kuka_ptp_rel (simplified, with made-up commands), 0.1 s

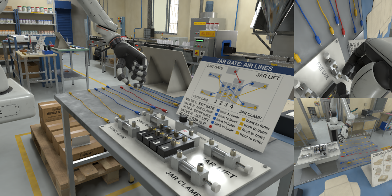R joints -10 28 109 -73 61 21, 572 -92 154, -41 -66 -63, 90 -18 -40, 11, tips 25 44 154, 25 89 156, 8 61 105, -14 57 94, -30 55 84. Torso joints 582. Base. Camera -2 -849 390, 63 72 -29, 76 -65 2

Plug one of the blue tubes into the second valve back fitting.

PTP_REL {A1 -1.69, A2 2.50, A3 0.17, A4 -5.67, A5 1.32, A6 7.24}
GRIP(10.6)
